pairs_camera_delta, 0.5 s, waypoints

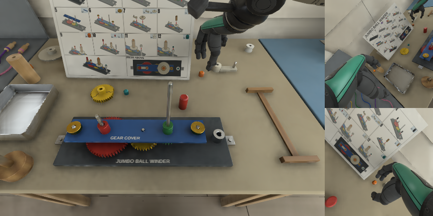R 120 -135 429, 1 61 79, -22 -77 60, 41, tips 15 19 124, 23 75 125, 6 74 125, -10 40 66, -22 39 59. L -443 -129 163, 8 65 76, -44 71 -56, 70, tips 15 -4 124, 24 -89 125, 6 -89 125, -10 -40 66, -22 -39 59. Base. Head 0 34. Camera 355, 0 -61 -79

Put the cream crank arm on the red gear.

R: position x=+80 y=-38 z=+84 rotation rx=+0.3 ry=-0.4 rz=+0.0 grip=+1 thumb thumb_x=+0 thumb_y=+0 thumb_z=+0 index index_x=+0 index_y=+1 index_z=+0 middle middle_x=+0 middle_y=+0 middle_z=+0 ring ring_x=+0 ring_y=+0 ring_z=+0 little little_x=+1 little_y=+0 little_z=+0 | L: position x=+0 y=+0 z=+0 grip=+1 thumb thumb_x=+0 thumb_y=+0 thumb_z=+0 index index_x=+0 index_y=+0 index_z=+0 middle middle_x=+0 middle_y=+0 middle_z=+0 ring ring_x=+0 ring_y=+0 ring_z=+0 little little_x=+1 little_y=+0 little_z=+0 | base forward=+0 left=+0 turn_left=+0.0
